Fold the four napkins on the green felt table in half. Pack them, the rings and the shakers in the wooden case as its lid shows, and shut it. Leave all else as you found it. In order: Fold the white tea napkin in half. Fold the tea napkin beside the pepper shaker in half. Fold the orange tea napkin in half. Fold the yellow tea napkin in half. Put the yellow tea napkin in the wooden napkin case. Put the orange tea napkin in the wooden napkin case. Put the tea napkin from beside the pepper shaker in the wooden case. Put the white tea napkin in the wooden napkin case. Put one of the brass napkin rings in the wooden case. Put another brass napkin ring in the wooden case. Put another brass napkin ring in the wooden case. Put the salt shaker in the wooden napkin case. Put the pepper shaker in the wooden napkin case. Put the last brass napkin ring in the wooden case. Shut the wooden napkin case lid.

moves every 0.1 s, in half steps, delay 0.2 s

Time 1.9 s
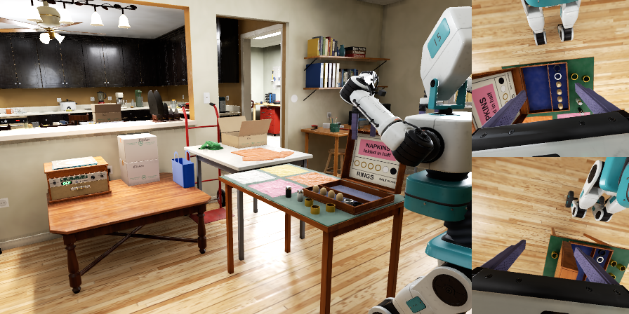C512 R733556634500600500417500444128e793509594 L647555614500600500417500444128e609501550

hold
L481500516505500502500
L452498542512500508500
L433496558515500511500
L430496562518500512500
L430496562520500512500
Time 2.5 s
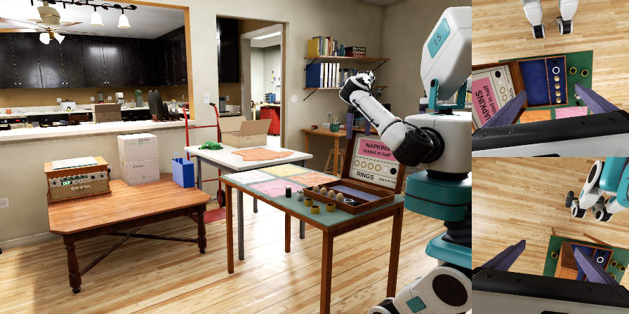C512 R733556634500600500417500444128e793509594 L640555620496600506417500444128e609501551

L427496561518500512500
L428494562518500512500
L430494562518500512500
L430494562520500512500
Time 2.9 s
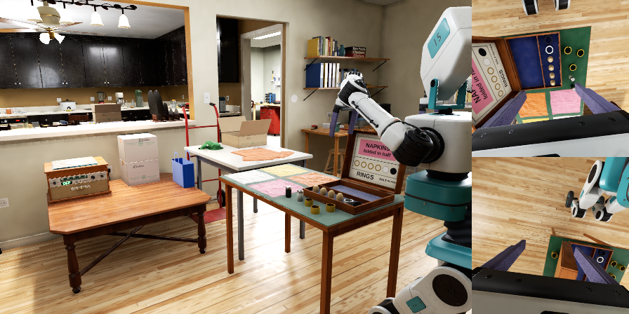C512 R733556634500600500417500444128e793509594 L624554634487597518417500444128e608503552

L430494562520500512500
L446496544514500509500
L478498519
hold
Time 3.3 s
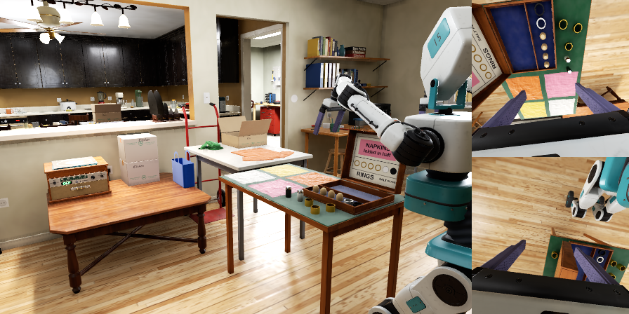C512 R733556634500600500417500444128e793509594 L608553647479593531417500444128e608506554

hold
L501500497500498500500
R497494497 L501502480499486496500
R494488496 L499504460499472492500e479478478
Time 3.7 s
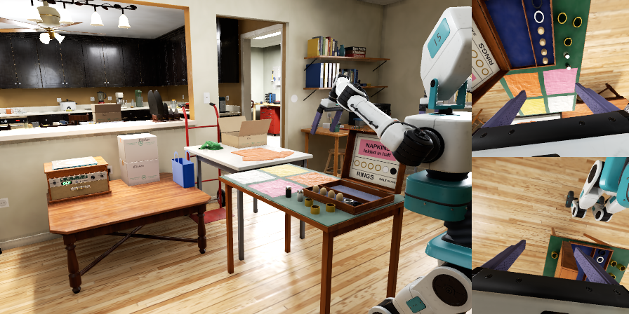C512 R733556634500600500417500444128e793509594 L607553648478592532417500444128e608507554

R493486494 L498504449498466490500
R493486494 L498504449498466490500
R493488494 L501504452496466491500
R493488494 L500504451496466491500
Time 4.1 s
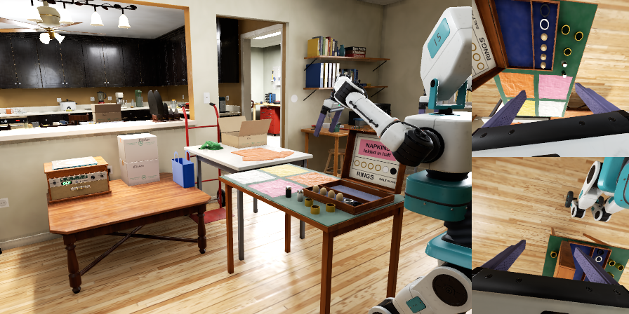C512 R731553633500600500417500444128e792507594 L607553639478594527430504429128e604503550

R496486495 L500504451498468490500
R495486493 L498504451498468490500
R493486494 L498506451496466491500
R493488494 L501504452496466491500
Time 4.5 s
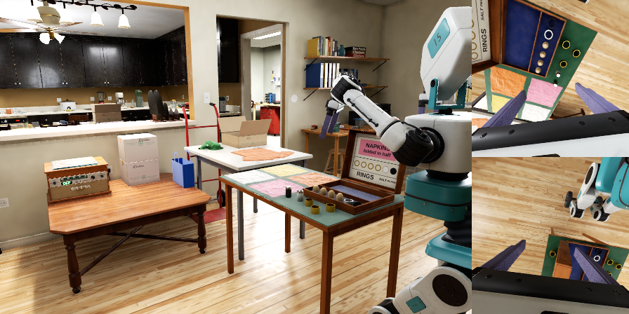C512 R730550632500600500417500444128e791504593 L607554629478595521451508413128e599500545

R493488494 L501504452498466490500
R493486494 L502504450498466490500
R493486494 L500504451496468491500e484486474
R494486496 L501504452496468489500e485486473
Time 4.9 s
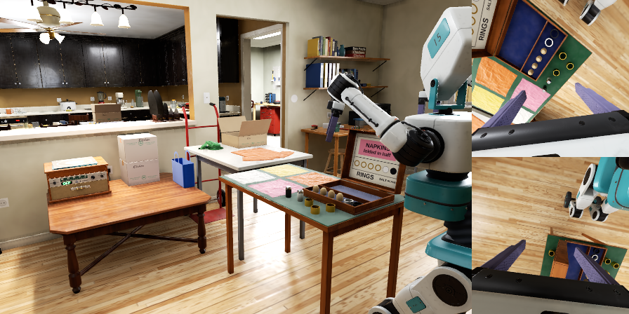C512 R729548630500600500417500444128e790502592 L607555618481597514476509403128e595498539

R494488496 L501504452498466490500
R493488494 L501504452498466490500
R495486493 L501504452496466491500
R493486494 L501504452496466491500
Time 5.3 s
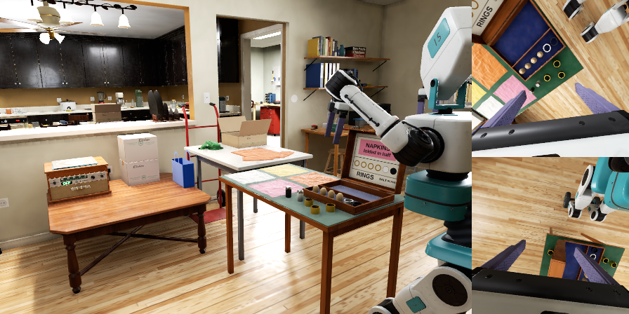C512 R727545629500600500417500444128e789500592 L607556607485599508502509400128e591495533

R493486494 L501504452498468490500
R493486494 L501504452498468490500
R493488494 L502504454496466491500
R494488496 L503504454496466491500
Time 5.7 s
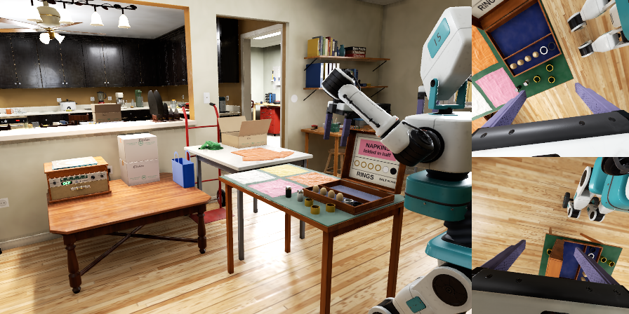C512 R726541627500600500417500444128e787497591 L607557596492600503531506405128e585493524

R494488496 L503504452498468490500
R493488494 L500504457498470490500
R496492495 L501502474498480494500
L501500491
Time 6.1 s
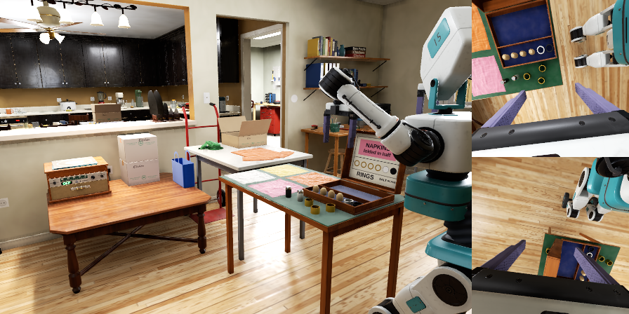C512 R725539626500600500417500444128e786495590 L608558586498600501551502414128e581493518

L502500499e506494500
hold
hold
hold
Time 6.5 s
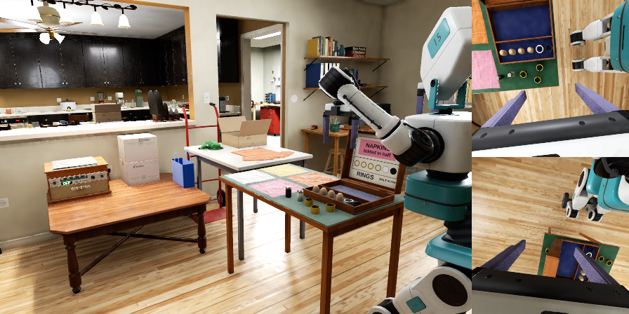C512 R724538626500600500417500444128e786495590 L608558584499600500556501417128e580493514

B500500504
B500500510
B500500517
B500500524
B500500532
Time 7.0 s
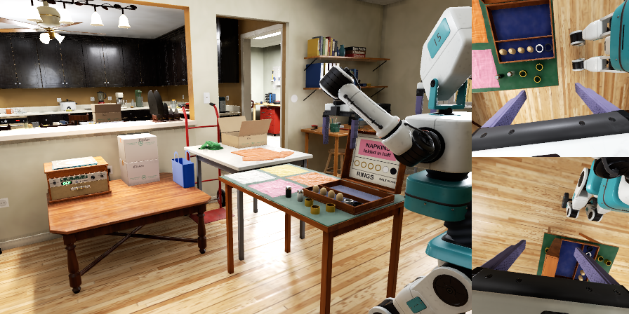C512 R723538627500600500418500443128e784495591 L607558583499600500557501418128e580493513

R498500501 L497500499 B500500538
B500500544
B500500550
B500500556
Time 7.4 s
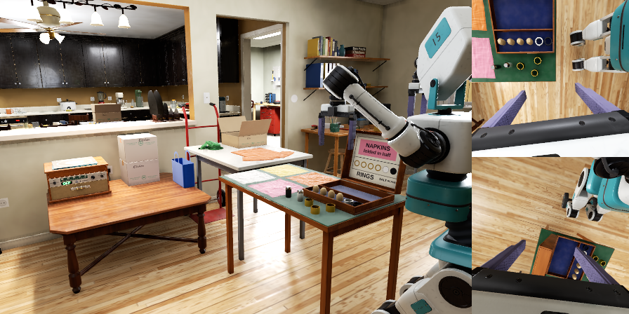C512 R712538629500600500423500436128e777495599 L601558575499600500564501423128e581493503

B500500561
B500500566
B500500570
B500500574
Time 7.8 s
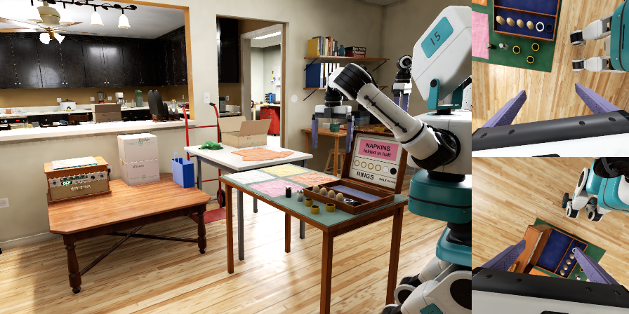C512 R692538631500600500435500424128e761495613 L592558559499600500576501435128e584493484

B500500577
R497500499 L499500498 B500500579
B500500581
B500500582
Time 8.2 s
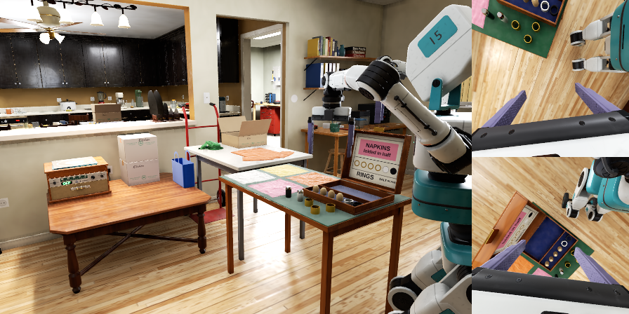C512 R666538628500600500454500411128e737494626 L584558536499600500589501454128e594493461

B500500582
B500500583
B500500582
B500500581
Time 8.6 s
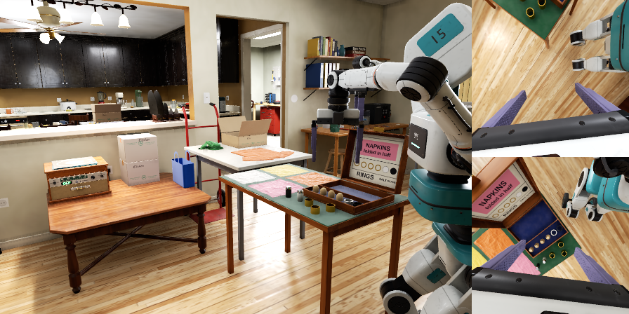C512 R638538618500600500477500403128e707494633 L582558508499600500598501478128e610493438

B500500579
B500500577
B500500573
B500500569
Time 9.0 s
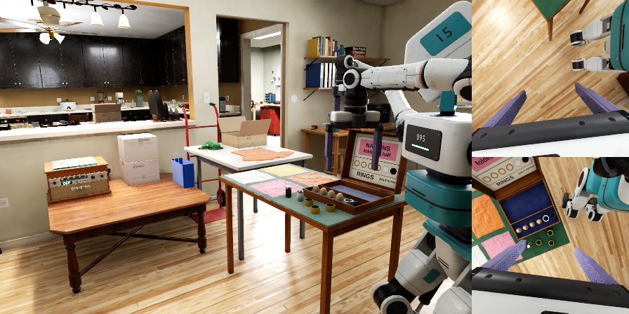C512 R614538602500600500502500400128e677494634 L587558481499600500600501503128e631493420

R501500502 L501500502 B500500565
B500500561
B500500556
B500500550
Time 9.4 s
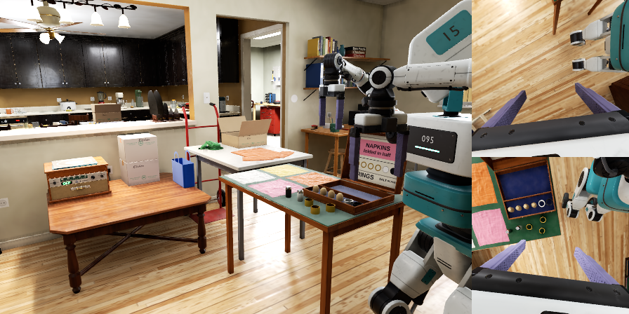C512 R597538583500600500524500403128e652494628 L596558460499600500597501524128e653493410

B500500544
R501500502 B500500538
B500500531
B500500524
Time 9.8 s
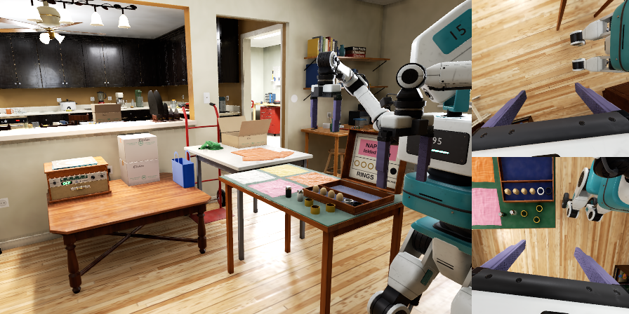C512 R587538567500600500539500408128e634494620 L606558445499600500592501539128e669493405

L498500501 B500500517
R501500502 L499500503 B500500510
B501500503
B507500500
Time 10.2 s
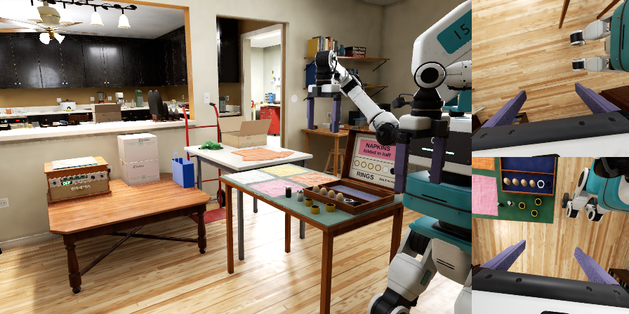C512 R583538559500600500546500411128e626495616 L612558439499600499589501546128e678493404

R500500500 B517500500
B528500500
B538500500
B547500500
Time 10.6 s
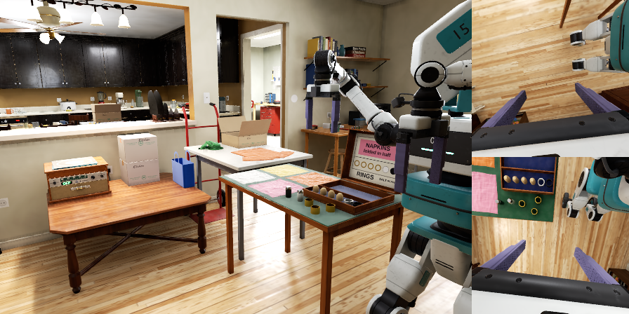C512 R580538557500600500546500411128e623495614 L610558438499600499588501547128e676493402

B554500500
B560500500
B563500500
B565500500
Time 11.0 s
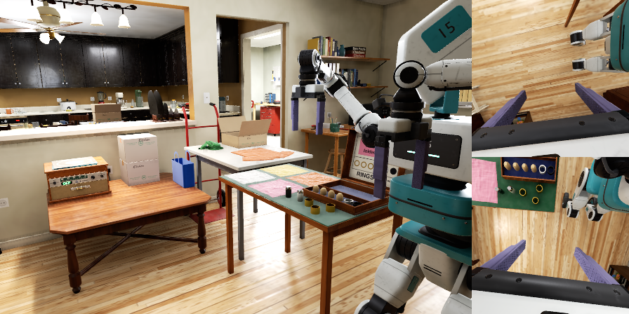C512 R563538548500600500546500411128e605495605 L592558428499600499588501547128e658493393

B566500500
B565500500
B561500500
B556500500
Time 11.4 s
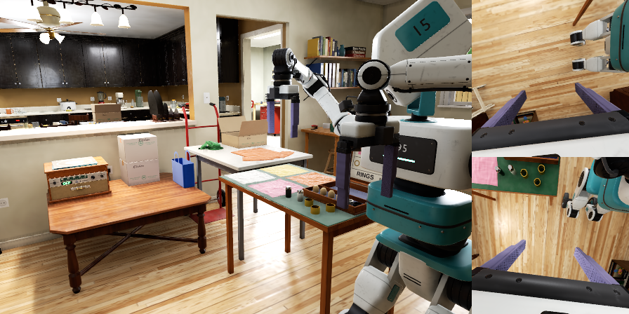C512 R537538535500600500546500411128e580495592 L566558415500600499588501547128e633493380

B550500500
B542500500
B533500500
B523500500
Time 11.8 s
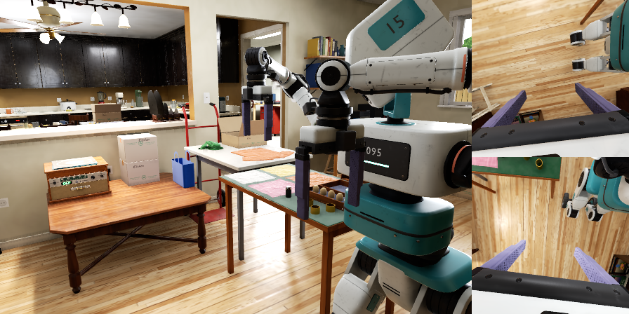C512 R514538523500600500546500411128e557495580 L544558403500600499588500547128e610493368

L503498501500500500500 B513500500
hold
hold
hold
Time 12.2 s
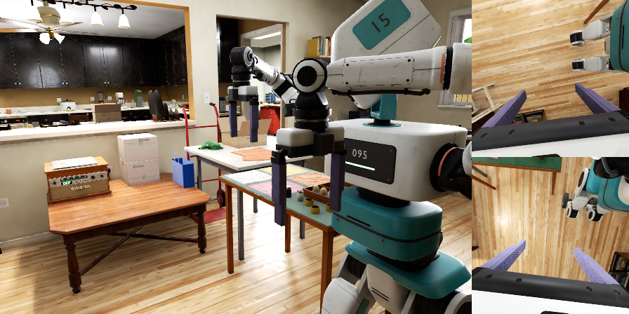C512 R505538518500600500546500411128e547495575 L534558398500600500588500547128e600493363

hold
hold
hold
hold
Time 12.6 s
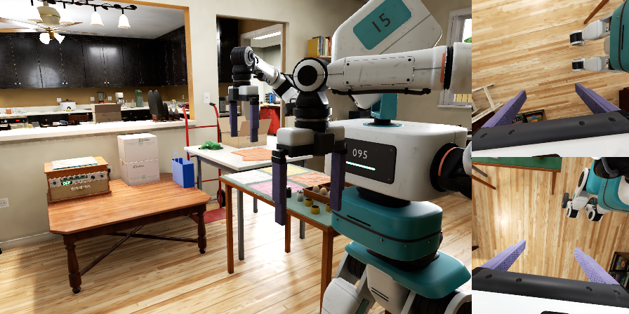C512 R505538518500600500546500411128e548495575 L534558398500600499588500547128e600493363

hold
R499500496498502501500
R495502493498506501500
R491502488496512501500
R488502481493516503500
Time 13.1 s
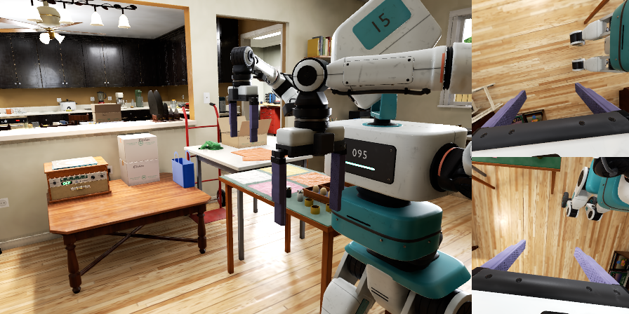C512 R505538517500600499545499411128e548495575 L534558398500600499588500547128e600493363

R484504476491520504500e491504499
R482506470488526502500e489506498
R478504466486530503500e490502497
R474502461484534502500e490500497
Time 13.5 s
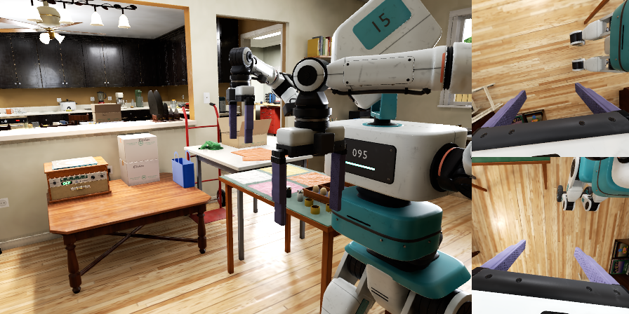C512 R502539513497600494533495406128e547494574 L534558398500600499588500547128e600493363

R472502455481540501500e490502495
R468502450478544500500e488504496
R466500447476546499500e488504496
R463498444473550498500e489504498
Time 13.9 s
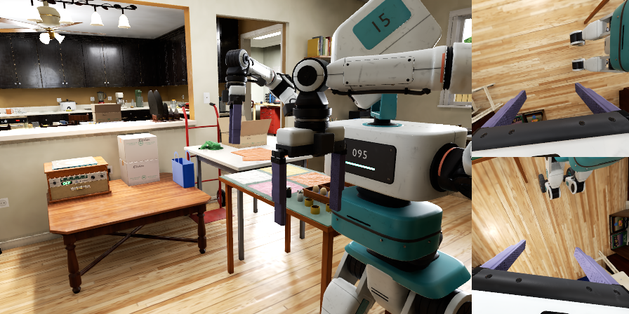C512 R496540504493598483505483402128e544495573 L534558398500600499588500547128e600493363

R462496442470554494500e486506497
R459494439467556491500e486506497
R458490437466556490500e486506497
R456488438463558487500e483506496
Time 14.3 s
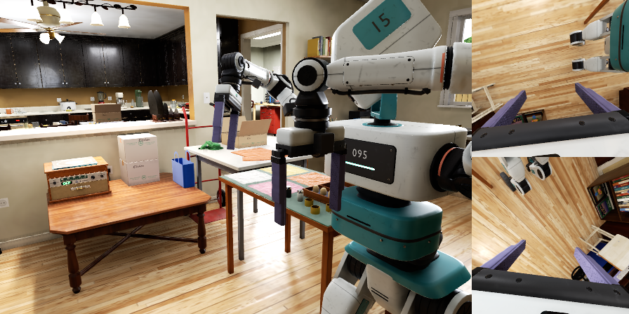C512 R488539491487593467467464413128e541495572 L534558398500600499588500547128e600493363

R456484438459560482500e483508496
R455480438456560476500e483508496
R453478439455560472500e483508494
R453474441452560471500e483510496
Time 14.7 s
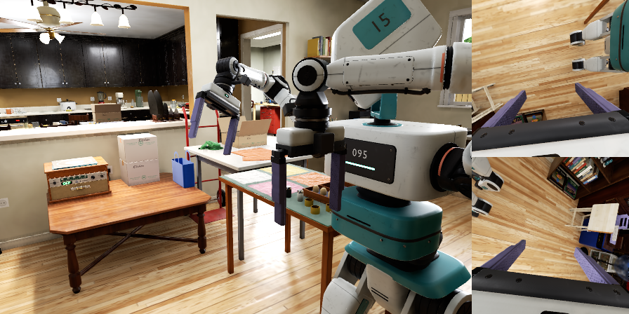C512 R478536477479583449429451449128e538496570 L534558398500600499588500547128e600493363

R455470445451558468500e483510496
R454468447448554465500e483510496
R453466452447552463500e483510496
R453464456446550461500e483512496
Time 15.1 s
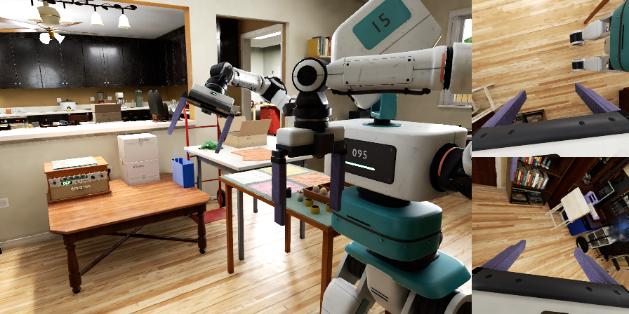C512 R468530464470568433407463503128e534497568 L534558398500600499588500547128e600493363

R453462462445546459500e483512496
R455462466445542457500e483510496
R457462472445540457500e485510495
R459462477445536457500e485512495
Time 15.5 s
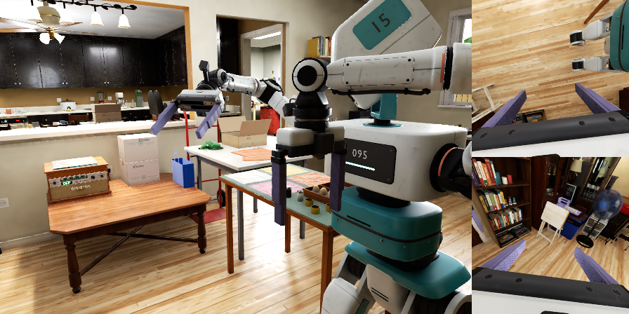C512 R458522455462549421411503545128e530499567 L534558398500600499588500547128e600493363

R460462481445530459500e485512495
R460464485447526458500e487508494
R462466491448524460500e488508496
R466466494449522464500e488510496
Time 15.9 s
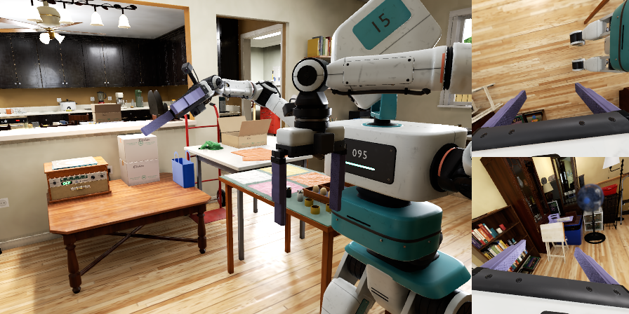C512 R449514450454529416433550554128e527501565 L534558398500600499588500547128e600493363

R469470497452518465500e490508495
R472472500455514468500e490508495
R475474501459512471500e492506497
R476478505464510473500
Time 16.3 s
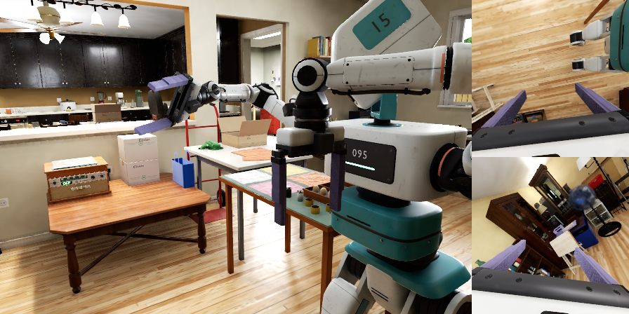C512 R441507449447512416460584537128e524503564 L534558398500600499588500547128e600493363

R478480504467508476500
R482482505470506479500
R487486505475504484500
R489488504480504486500
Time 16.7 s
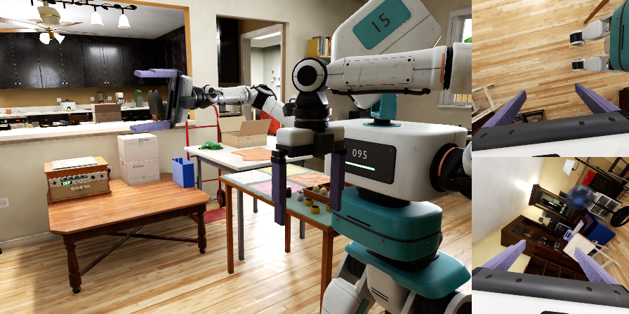C512 R436502450442500418480597515128e522504563 L534558398500600499588500547128e600493363

R491492504483502489500
R493494503489502494500
hold
R500498500497500499500e502496499
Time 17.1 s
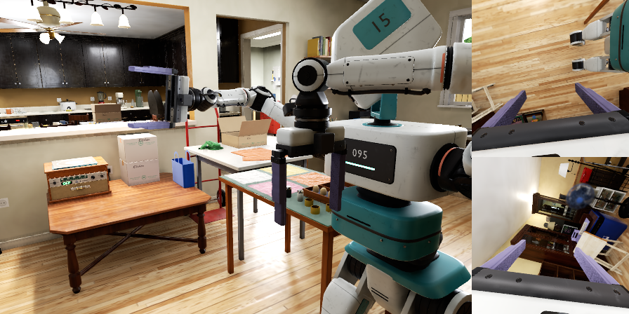C512 R434500450440494420490599500128e521506563 L534558398500600499588500547128e600493363

Re502496499
hold
hold
hold
